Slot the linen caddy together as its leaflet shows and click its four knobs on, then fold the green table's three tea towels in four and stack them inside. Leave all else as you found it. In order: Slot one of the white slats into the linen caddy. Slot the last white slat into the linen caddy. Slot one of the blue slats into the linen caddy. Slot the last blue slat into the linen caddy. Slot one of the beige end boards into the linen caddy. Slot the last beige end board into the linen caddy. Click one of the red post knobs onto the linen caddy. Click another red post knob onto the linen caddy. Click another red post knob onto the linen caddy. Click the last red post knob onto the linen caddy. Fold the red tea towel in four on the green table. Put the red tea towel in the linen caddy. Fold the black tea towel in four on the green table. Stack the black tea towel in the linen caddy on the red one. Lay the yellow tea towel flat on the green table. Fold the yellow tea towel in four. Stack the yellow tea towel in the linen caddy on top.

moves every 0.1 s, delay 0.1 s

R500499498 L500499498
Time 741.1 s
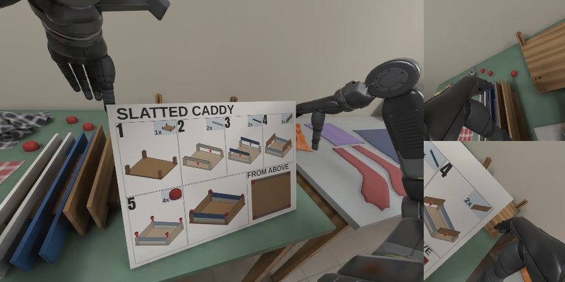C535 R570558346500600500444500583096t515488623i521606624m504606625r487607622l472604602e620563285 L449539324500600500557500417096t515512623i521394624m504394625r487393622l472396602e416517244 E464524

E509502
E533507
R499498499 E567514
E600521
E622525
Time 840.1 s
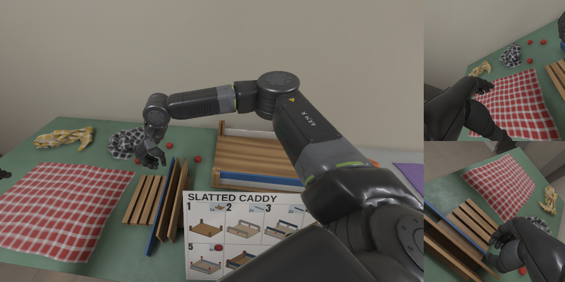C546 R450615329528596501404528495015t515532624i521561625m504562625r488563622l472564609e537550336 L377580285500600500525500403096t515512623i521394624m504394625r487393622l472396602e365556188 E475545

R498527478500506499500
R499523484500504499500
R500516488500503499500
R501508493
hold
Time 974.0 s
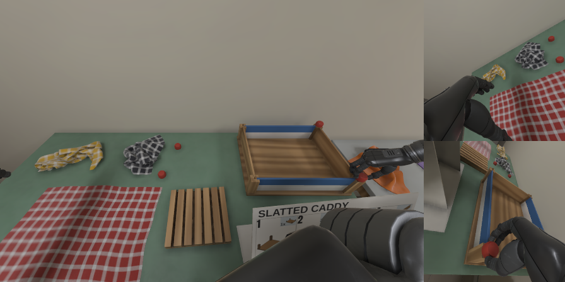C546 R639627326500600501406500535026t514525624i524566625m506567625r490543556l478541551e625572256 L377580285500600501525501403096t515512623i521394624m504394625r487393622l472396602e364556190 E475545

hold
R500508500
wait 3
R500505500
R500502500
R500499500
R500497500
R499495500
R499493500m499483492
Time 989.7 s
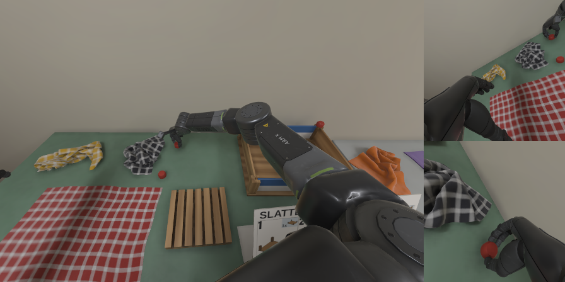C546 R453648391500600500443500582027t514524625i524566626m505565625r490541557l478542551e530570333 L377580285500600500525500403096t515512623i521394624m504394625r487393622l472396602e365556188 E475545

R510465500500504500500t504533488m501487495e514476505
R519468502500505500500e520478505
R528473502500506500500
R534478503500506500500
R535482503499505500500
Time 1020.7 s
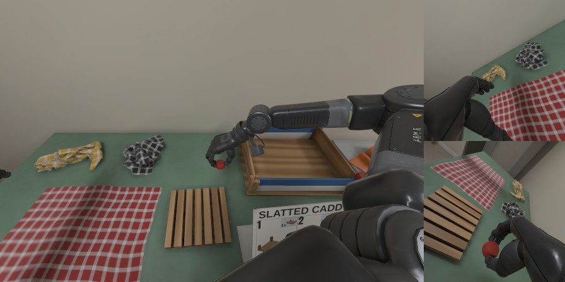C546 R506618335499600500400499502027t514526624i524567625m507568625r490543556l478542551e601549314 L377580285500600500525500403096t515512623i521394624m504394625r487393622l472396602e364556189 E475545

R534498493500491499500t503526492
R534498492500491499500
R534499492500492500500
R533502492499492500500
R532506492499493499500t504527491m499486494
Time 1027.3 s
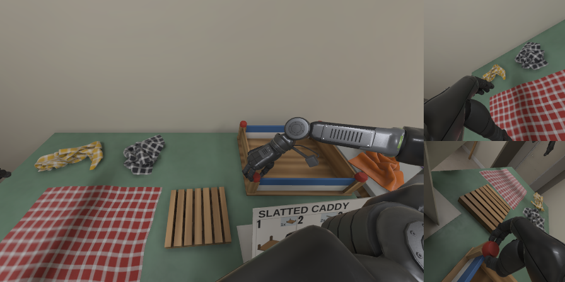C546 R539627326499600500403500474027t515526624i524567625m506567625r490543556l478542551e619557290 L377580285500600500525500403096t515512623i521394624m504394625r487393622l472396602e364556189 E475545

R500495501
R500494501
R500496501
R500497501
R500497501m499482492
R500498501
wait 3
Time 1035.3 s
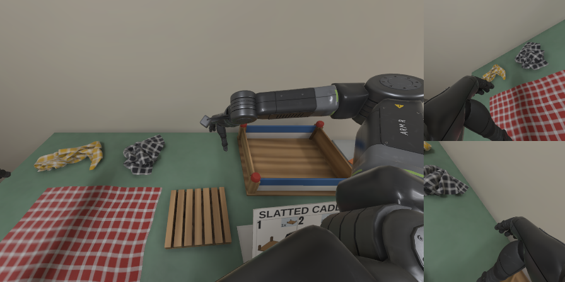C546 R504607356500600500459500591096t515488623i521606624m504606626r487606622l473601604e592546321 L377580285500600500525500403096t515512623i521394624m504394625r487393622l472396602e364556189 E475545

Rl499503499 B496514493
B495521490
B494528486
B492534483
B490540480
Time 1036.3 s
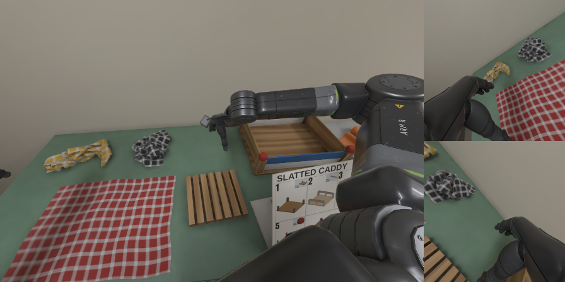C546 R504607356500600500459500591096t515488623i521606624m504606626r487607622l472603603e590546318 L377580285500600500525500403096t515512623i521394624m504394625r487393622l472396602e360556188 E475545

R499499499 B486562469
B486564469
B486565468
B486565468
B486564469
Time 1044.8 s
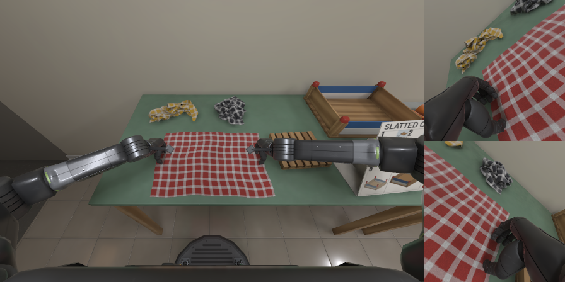C551 R552649346500600500501500600044t515517624i521576625m504576625r487577622l473579609e613564286 L441649348500600500499500400044t515483625i521424626m504424625r488423622l473421609e379587274 E500550

R500502499 L500502499
R500502499 L500502499
R500502499 L500502499
R500502499 L500501499
R500502499 L500502499
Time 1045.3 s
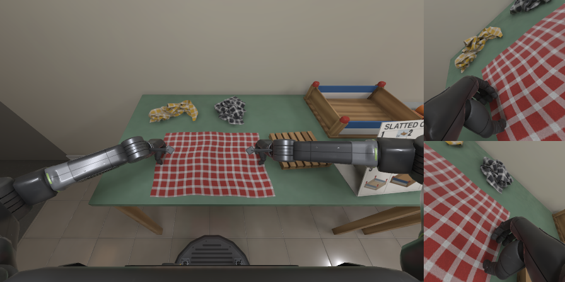C551 R552650346500600500501500600044t515517624i521576625m504576625r487577622l473579609e613565286 L441650348500600500499500400044t515483625i521424626m504424625r488423622l473421609e379587274 E500550

R500502499 L500502499
R500503499
R500502500 L501500499
R500502500 L501501499
R500502499 L500502499
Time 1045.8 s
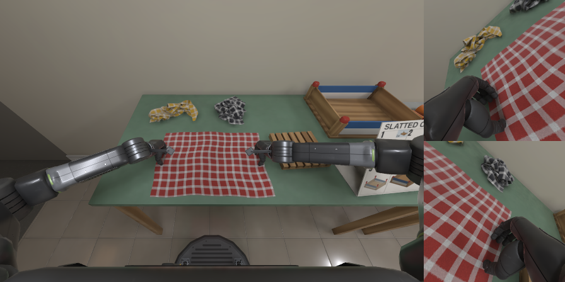C551 R552652347500600500501500600044t515517624i521576625m504576625r487577622l473579609e612566286 L441651348500600500499500400044t515483625i521424626m504424625r488423622l473421609e379588274 E500550

hold
hold
Rm500501500
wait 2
R501502499t500500501 L500500500
L500501500
L500502499
R500503498 L500502499
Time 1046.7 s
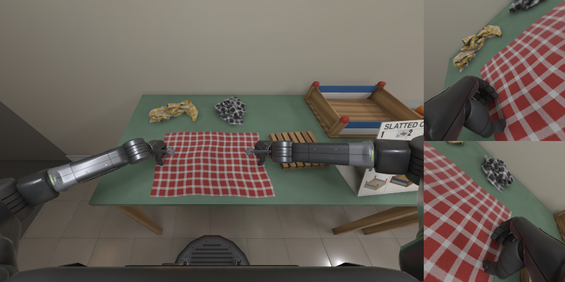C551 R552652347500600500501500600044t515517625i521576625m504576625r487577622l473579609e612566287 L441652348500600500499500400044t515483625i521424626m504424625r488423622l473421609e380588274 E500550

L500503499
R501503498
Rm501501501
hold
Rt500499500 Lt500499500m500499501
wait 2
Rm500501500
hold
Rt500504499i500498500m499499500r500495500l500495500 Lt500495499i500503499m500501500r500506500l500505500
Rt501512498i500494499m500497499r500494500l500494500 Lt501487498i500507499m500503499r500507500l500506500
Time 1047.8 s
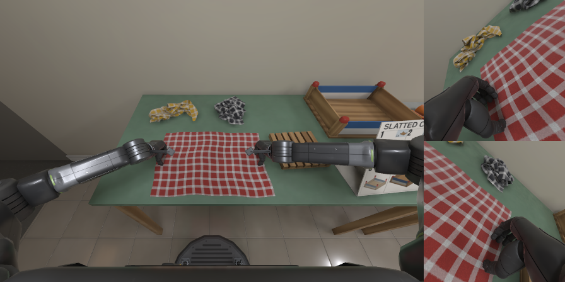C551 R552652347500600500501500600043t515518625i521576625m505577625r487577622l473579609e612567287 L441652348500600500499500400044t515483624i521424626m504424625r488423622l473421609e380589274 E500550

Rt501520496i500490498m500494499 Lt501479496i500511498m500505499
Rt501520495i500490498m500494499r500497500l500497500 Lt502480495i500510498m500506499r500503500l500503500
Rt502522494i500488498m500492499r500497500l500497500 Lt502480494i500512498m500508499r500503500l500504500
R500502498t501511497i500493499r500496500l500496500 L500502498t499513504i500495502m500500502r500498500l500499500
R500499499t500501501i500497500m500496500r500495500l500495500 L500499499500500500500t498518505
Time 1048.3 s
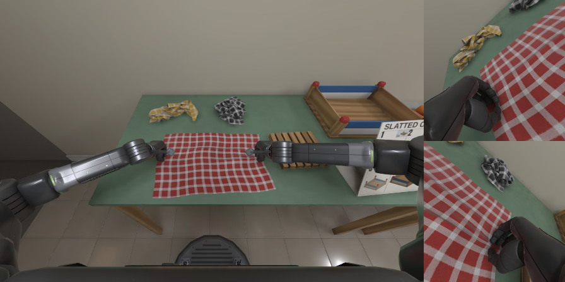C551 R552653347500600500501500600007t517543619i521562623m504568623r487569622l473571609e612567286 L441653348500600500499500400007t517457619i521438623m504432623r488431622l472429609e380589274 E500550

Rt499497502i500499501m500497501r500494500l500494500 Li500490502m500495503
Rt499498501i500498500m500497500l500495500 Li500493501
Rt500501500i500497500m500496500r500496500l500496500 Lt500504500m500496501
Rt500503500i500497500r500497500l500497500 Lt500503500i500497500
Rt500502500i500498500 Lt500503500m500495501
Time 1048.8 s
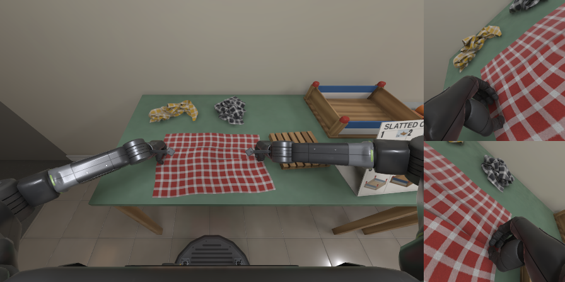C551 R552653347500600500501500600003t516543620i521559623m504563624r487562622l472564609e612567287 L441652348500600501499501400033t515477624i521428625m504430625r488428622l472426609e379589274 E500550

Rm500498500r500497500l500497500 Lt500501500
Rt500497501r500497500
Rt499494503i500502501m500499501l500498500 Lt500499500i500502500
Rt499493503m500500501
Rt499494502i500503501r500499500l500499500
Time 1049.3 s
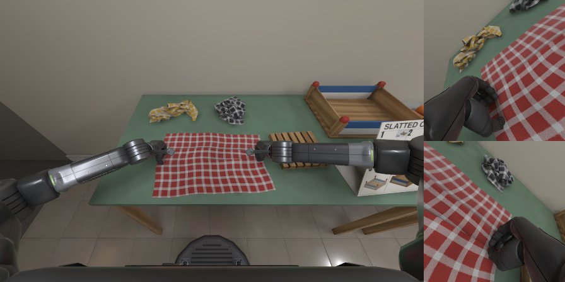C551 R552653347500600500501500600004t516541622i521558624m504561624r487558622l472560609e612567287 L441652348500600501499501400036t515478624i521427625m504428625r488428622l472426609e379589274 E500550

Ri500501501r500498500l500498500
Rt500496501
hold
Rt500496501i500501500
Rt500497501 Li500501500m499499501r500501500l500501500
R500501499t501507498i500496498m500498499 Lt500496500i500505500m500504500r500505500l500505500
Rt502519493i500489496m500494498 Lm500505500
R500502499t504529486i499484494m500491497 L499502499i500505500m500505500r500505500l500505500
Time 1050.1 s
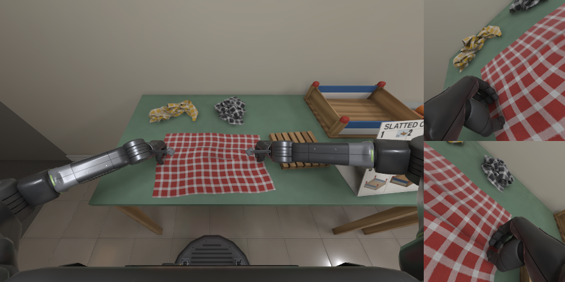C551 R552652347500600500501500600007t516538623i521560625m504561624r487556622l472558609e612567287 L441652348500600501499501400033t515477624i521429625m504429625r488429622l472428609e379589274 E500550

Ri499487495 Lt500496500i500505500m500505500r500505500l500505500
R500501499t503520489i499487495m500495498r500499500l500499500 Li500505500m500505500r500505500l500505500
Ri500485495m500496499r500498500l500498500 Lt500496500i500505500m500505500r500505500l500505500
R500499500t500489506i501502502m500502503r500496500l500496500 L500499500500500500500t500496500i500506500m500505500r500505500l500506500
Rt500492506i500500502m500500503r500494500l500495500 Lt500496500i500506500m500504500r500505500l500506500
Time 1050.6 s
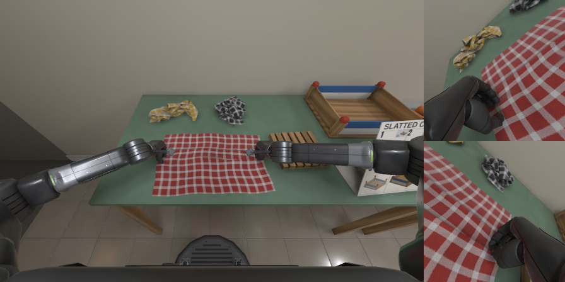C551 R552653347500600500501500600000t515550619i521555624m504554622r487555622l472558609e612567287 L441652348500600501499501400021t515472624i521437626m504437625r488437622l472436609e380589274 E500550

Rt500494504i499498501m500499502r500494500l500494500 Lt500496500i500506500m500505500r500505500l500506500
Rt500501502i500497501m500496501r500494499l501494500 Lt500496500i500506500m500505500r500505500l500506500
Rt501504500i500496500m500496500 Lt500496500i500506499m500505500r500505500l501506500
Rt501504500i500495499m500495500 Lt500496500i500507499m500505500r500505500l501506500
Ri500493499m500495500 Lt500496500i500506499m500505500r500506500l501506500
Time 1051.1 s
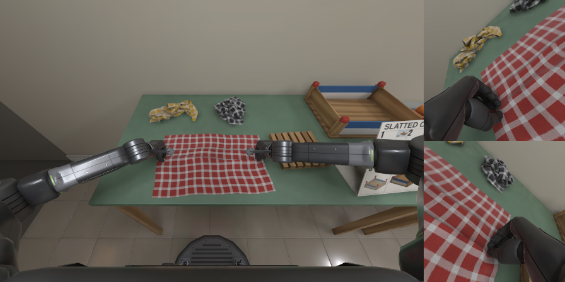C551 R551652347500600500501500600000t514543625i521553626m504552625r487548622l472550610e612567287 L441652348500600501499501400008t515467624i521444626m504444625r488444622l472444609e380589274 E500550

Rt502513495i499491497m500497498 Lt500495500m500505500r500506500
R500502498t504527488i498484493m501494496 Lt500494500i500505499m500505500
Rt505539480i497479490m501491494 Lt500493500m500505500
Ri498480490 Lt500495498i500502499m500501499
Lt501480493i499511496m501506497
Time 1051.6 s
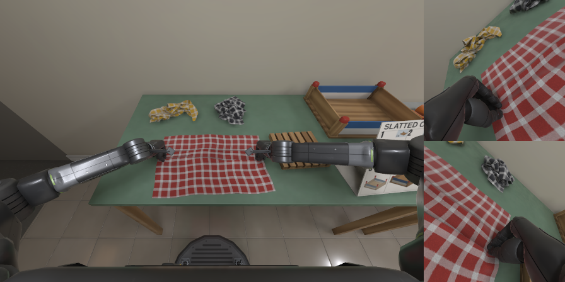C551 R551652347500600500501500600000t513545624i521550625m504549625r487547621l473549609e612567287 L441652349501600501499501400000t515464626i521449626m504450626r488452622l473451610e380588274 E500550

Ri497479490m501489495 Lt503467485i498518492m501510495r500501500
Lt505459479i497521489m501512494
hold
Rt507533482i497478490
hold
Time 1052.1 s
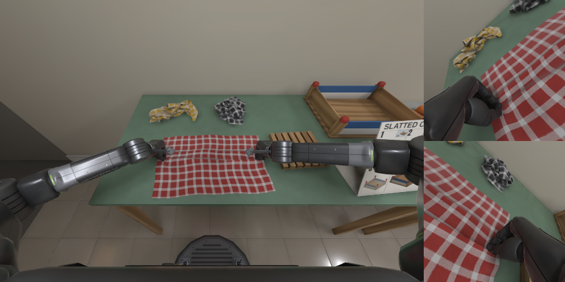C551 R551652347500600500501500600000t513551623i522550626m502549625r487547621l473549609e612567287 L441652349501600501499501400000t515461625i521451625m505452625r488453622l473451610e379588274 E500550

Lt505463480i497521490
Rt507533481i497478489m503489495
hold
Rt507533481 Lt505462480m500511494
Rm501488494 L499502499t506463480
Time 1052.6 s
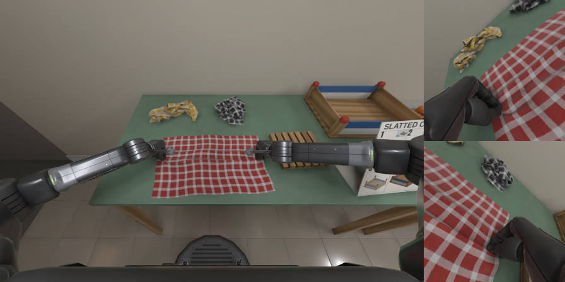C551 R551652347500600500501500600000t514551623i522550625m505549625r487547621l473549609e612567287 L441652349501600501499501400000t514460624i521453625m505452625r488453622l473451610e379588274 E500550

hold
hold
Li497520490
Lt507469482
hold
hold
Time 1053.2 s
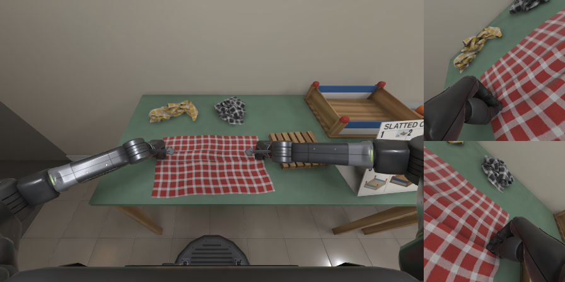C551 R551652347500600500501500600000t513552623i522549625m502548625r487547621l473549609e612567287 L441652349500600501499501400000t512454623i521455624m504450627r488453622l473451610e379588274 E500550

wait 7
R501499499 L499500499
R501496499 L499497499
R500494500 L499495499
R500493500 L500493500499500500500
R500492499 L500493500
R500492499 L500493499
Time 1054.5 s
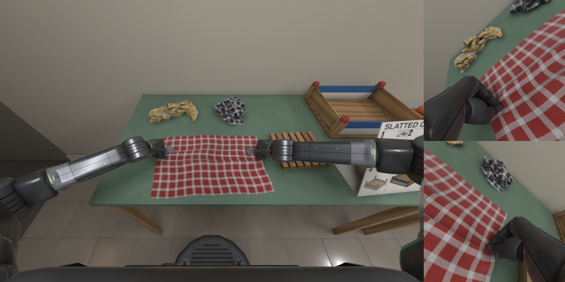C551 R552651347500600500501500600000t513552623i522549625m502548625r487547621l473549609e612566286 L441650348500600500499500400000t512454622i521455624m504450627r488453622l473451610e379588274 E500550

Rt502493502i499501500m502503500r500504500l500503500
Rt501491501i500502501l500504500
Ri501501500
Rt500494500m500501500
Rt499496500i500498500
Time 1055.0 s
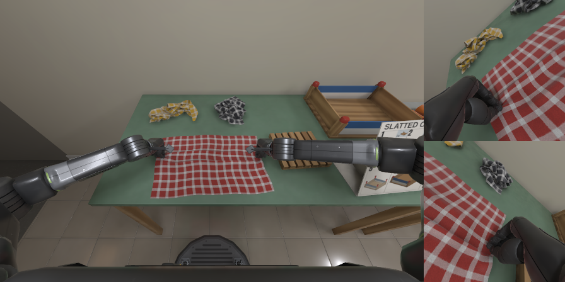C551 R551649347500600500501500600000t514549622i523552626m504549625r487550621l473552609e613565286 L441649348500600500499500400000t512454622i521455624m504450627r488453622l473451610e379587274 E500550

Rt499497500m499501501
Rt499497500i500499500
Rt499496500i501501500m499503501r500502501l499501500
Rt499487501i502509502m499511502r500510501l498509501
R499498499t498474502i501521503m498523504r500520501l500515501
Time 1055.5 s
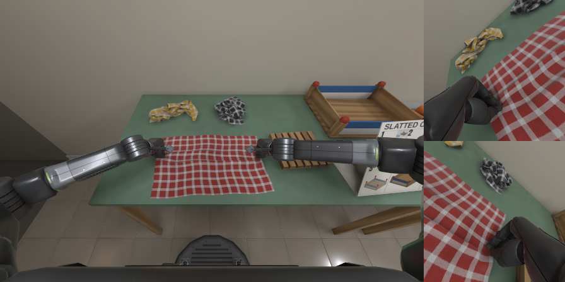C551 R551649347500600500501500600000t514547621i523550626m503549625r487552622l472553609e613565286 L441649348500600500499500400000t512454622i521455624m504450627r488453622l473451610e379587274 E500550

Rt499470501i501527502m499522502r500523500l500520500
R498497499501500500500t500480500m501513499r500515499l501513499
R498498499t501491500i499506498m500507498r500507499l501508499
R498498498i498504498m501505499l501506499
R498498498t501500501m501504499
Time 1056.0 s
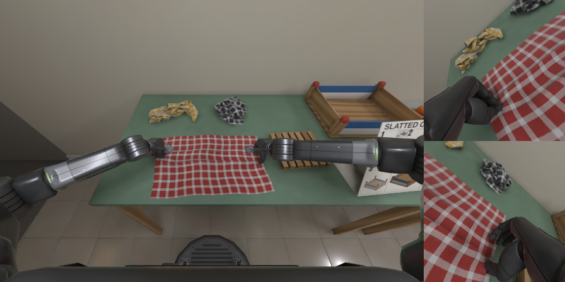C551 R551649347500600501501499600041t513517623i524574627m502573626r487575621l472574609e613565286 L441649348500600500499500400000t512454622i521455624m504450627r488453622l473451610e379587274 E500550

R498497499501500500500t501500501i499503499l500503500
R498497499t501501501
R498498498m501500500
R498498498t501501500i499499499
R498498499501500500500t501501500m501499500
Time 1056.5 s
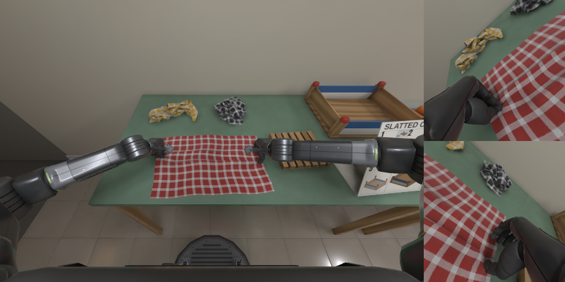C551 R550648346500600502501498600043t514518624i522576626m504576625r487575621l473578609e612565286 L441649348500600500499500400000t512454622i521455624m504450627r488453622l473451610e379587274 E500550

R498498499m500499500
hold
R499498499
hold
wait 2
R500501499
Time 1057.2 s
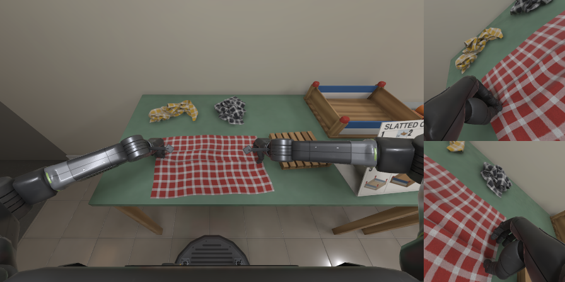C551 R549647346500600502501498600042t514519624i521575625m504575625r487575621l473578609e612565287 L441649348500600500499500400000t512454622i521455624m504450627r488453622l473451610e379587274 E500550

R500503499
R500505499
R500505499
R500505499
R500505499
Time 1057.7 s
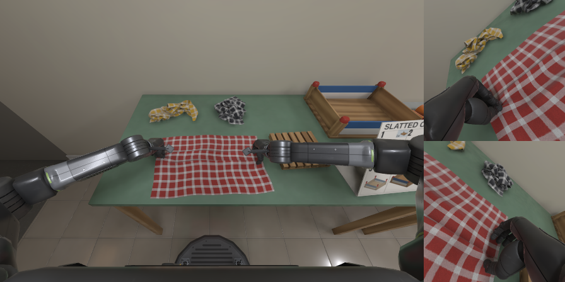C551 R549650346500600502501498600042t514519624i521575625m504575625r487575621l473578609e612567287 L441649348500600500499500400000t512454622i521455624m504450627r488453622l473451610e379587274 E500550

R500505499
R500505499
hold
hold
hold
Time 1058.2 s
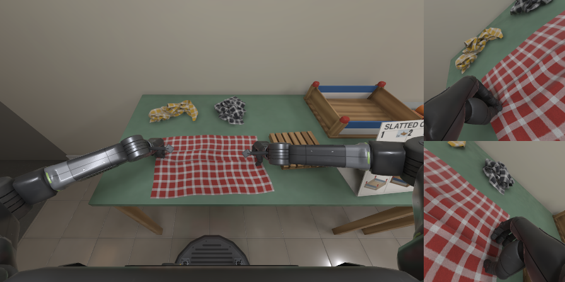C551 R549652346500600502501498600042t514518624i521575625m504575625r487575621l473578609e611568287 L441649348500600500499500400000t512454622i521455624m504450627r488453622l473451610e379587274 E500550

R500500499
R500501499
R500502499
R501503499t501500501
R501503499
hold
hold
Rt502500500
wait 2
Rt501505500i500496500m500495500r500495500l500496500
hold
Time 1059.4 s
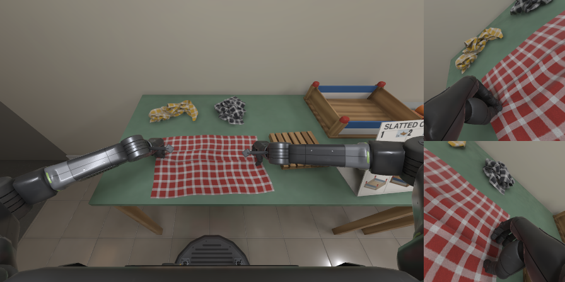C551 R549652347500600502501498600042t514518624i521575625m504575625r487575621l473578609e611568287 L441649348500600500499500400000t512454622i521455624m504450627r488453622l473451610e379587275 E500550

Ri500496500m500495500r500495500l500496500
R501502499t501505500i500496500m500495500r500495500l500496500
Rt501505500i500496500m500495500r500495500l500495500
Rt501505500i500496500m500495500r500495500l500495500
Rt501505500i500496500m500494500r500495500l500495500
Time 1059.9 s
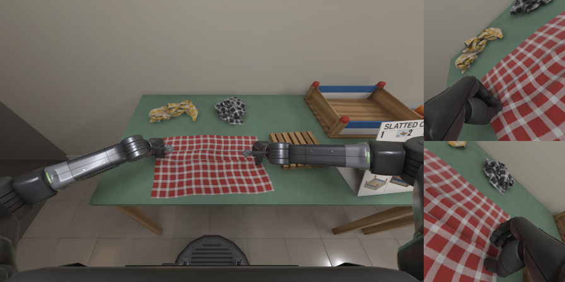C551 R549652346500600502501498600031t514522625i521568625m504567626r487567621l472571609e611568287 L441649348500600500499500400000t512454622i521455624m504450627r488453622l473451610e379587275 E500550

R501503499t501506500i500496500m500494500r500495500l500495500
Rt500506500i500496500m500494500r500495500l500495500
Rt500507499i500496500m500494499r500495500l500494500
R501503500t500507499i500496500m500494499r500495500l500494500
Rt501507500i500496500m500494500r500495500l500494500
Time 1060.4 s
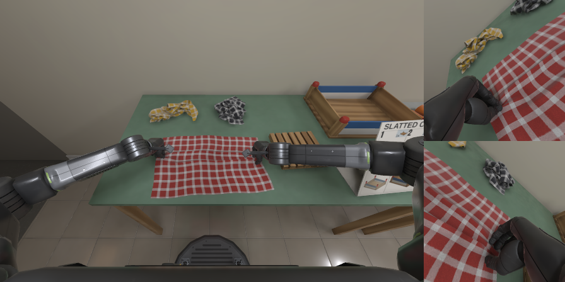C551 R549652346500600502501498600019t514527624i521562625m504558625r487559621l472562609e611568287 L441649348500600500499500400000t512454622i521455624m504450627r488453622l473451610e379587275 E500550

Ri500495500r500495500l500494500
Rt501506500i500495500m500495500r500495500l500494500
Rt501508500i500495500m500495500r500495500l501494500
Rt500508500i500495500m500495500r500495500l501494500
Rt500508499i500495500m500495500r500495500l501495500
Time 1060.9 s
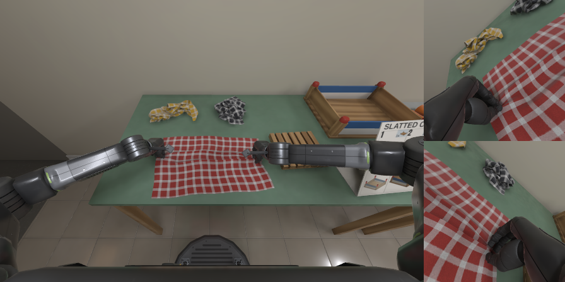C551 R549652347500600502501498600005t515533625i521556626m504551625r487551622l472553610e611568287 L441649348500600500499500400000t512454622i521455624m504450627r488453622l473451610e379587275 E500550

R501503499t501505499i500494500
Rt501503499i500493499
Rt501506498m500498499
R501503498t502519495i499492497m501495498
Rt504533487i498487493m501492495
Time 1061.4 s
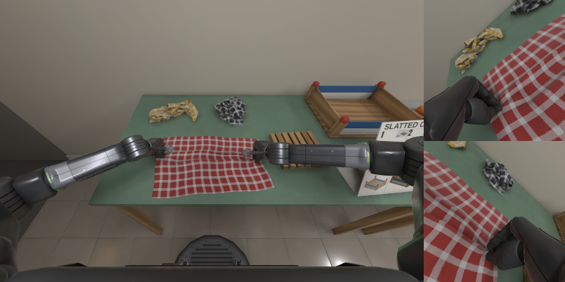C551 R548652347500600503501497600002t515533626i522550626m504548626r487547622l473549610e611568287 L441649348500600500499500400000t512454622i521455624m504450627r488453622l473451610e379587274 E500550

Rt506543479i497481490m502488493
hold
hold
R502503498i497480490m503488494
hold
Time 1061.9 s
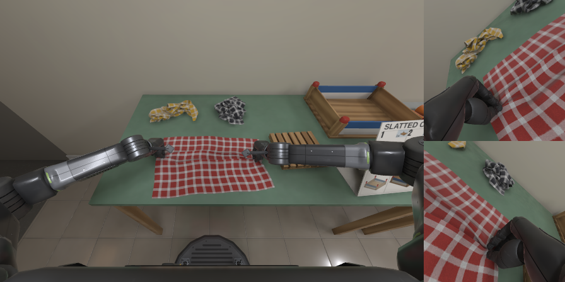C551 R548652347500600503501497600000t514536625i521551626m502549626r487547622l473549610e611568287 L441649348500600500499500400000t512454622i521455624m504450627r488453622l473451610e379587274 E500550

hold
Rm499487493
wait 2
Lt507473485i498514492m501511493r500498500l499498500
L500498500t505492495i500497500m500498497r500493500l497489501
L500498499t504517502i501478503m500482499r499477501l498476501
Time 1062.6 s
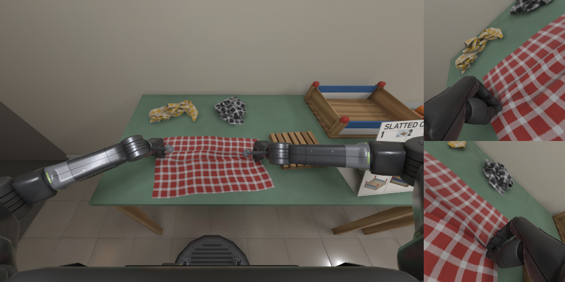C551 R549652347500600503501497600000t516536625i522551626m506549626r487547622l473549610e611568287 L441649348500600500499500400000t511453622i521455624m503450627r488453622l473451609e379587274 E500550

Lt505524503i501472502m501476500r499472502l499477500
L499498499501499501500t504530503i501477501m501480500r500483500l501486499
L499497499t501518501i499487499m502489499r501492498l502492499
L499497498501500500500r501497498l502495499
Lm501499500
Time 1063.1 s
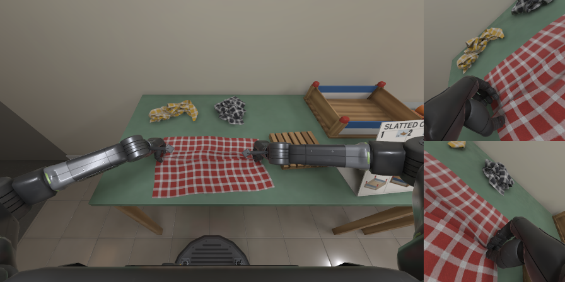C551 R549652347500600503501497600000t516536625i522551626m506549626r487547622l473549610e611568287 L440648348500600500499500400035t515477624i522428626m503427626r487427623l471427610e379587274 E500550

L499498499i500499500
L499498499
L499498499
L500498499501500500500
L500498499
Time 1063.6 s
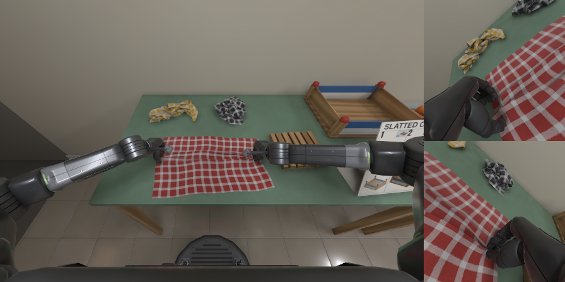C551 R549652347500600503501497600000t516536625i522551626m506549626r487547622l473549610e611568287 L440647348500600501499501400043t515482624i521425625m504425625r488424621l473422609e378587274 E500550

L499498499
L499498499
hold
hold
L501499498t500502500i500497500m500497500r500497500l500497500
L502499497
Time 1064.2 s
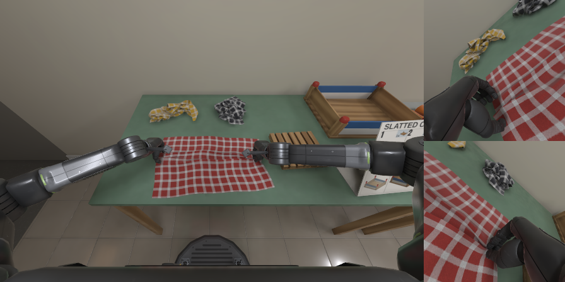C551 R549652347500600503501497600000t516536625i522551626m506549626r487547622l473549610e611568287 L439647348500600502499502400043t515482624i521425625m504425625r488424621l473422609e378586273 E500550

L502499497l500498500
L503499496
L503500495501500500500
L503501495
L503502495
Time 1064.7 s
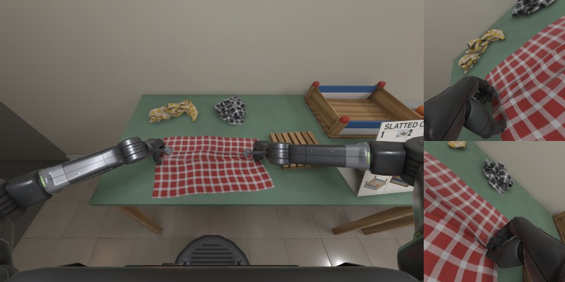C551 R549652347500600503501497600000t516536625i522551626m506549626r487547622l473549610e611568287 L440647346500600502499502400047t515484624i521422625m504422625r488422621l473420609e377587272 E500550

L503502496
L502503497
L501504498
L501504499
L501504500
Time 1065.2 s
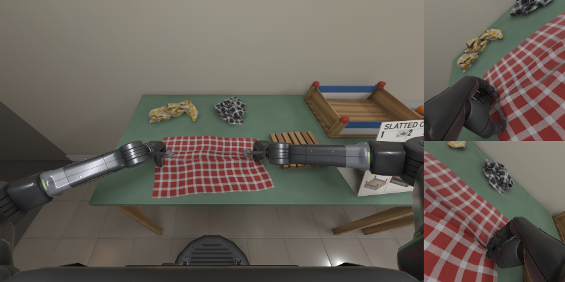C551 R549652347500600503501497600000t516536625i522551626m506549626r487547622l473549610e611568287 L441649344500600503499503400047t515484624i521422625m504422625r488422621l473420609e378588272 E500550

L500504500
L500504499
L500503499
L500502500
hold
